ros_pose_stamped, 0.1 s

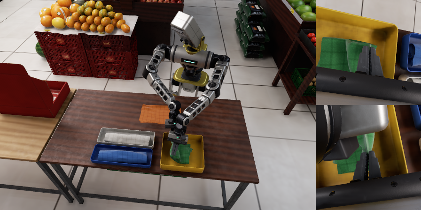R 635 57 76, 57 19 -80, 27 -96 -4, 4. L 726 82 76, 56 -4 -83, 14 -98 15, 2. Base. Camera 1373 216 1159, -65 -23 -72, -34 94 0
right_pose: {position: {x: 0.6352, y: 0.0567, z: 0.0761}, orientation: {x: -0.941, y: -0.122, z: -0.310, w: 0.063}}
right_gripper: {position: 0.0043}
left_pose: {position: {x: 0.7258, y: 0.0824, z: 0.0761}, orientation: {x: 0.952, y: 0.090, z: 0.288, w: 0.051}}
left_gripper: {position: 0.0022}
base: {forward: 0.0000, left: 0.0000, turn_left: 0.000}

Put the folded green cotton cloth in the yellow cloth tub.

right_pose: {position: {x: 0.6372, y: 0.0456, z: 0.0631}, orientation: {x: -0.940, y: -0.118, z: -0.314, w: 0.054}}
right_gripper: {position: 0.0061}
left_pose: {position: {x: 0.7294, y: 0.0727, z: 0.0631}, orientation: {x: 0.949, y: 0.085, z: 0.297, w: 0.063}}
left_gripper: {position: 0.0000}
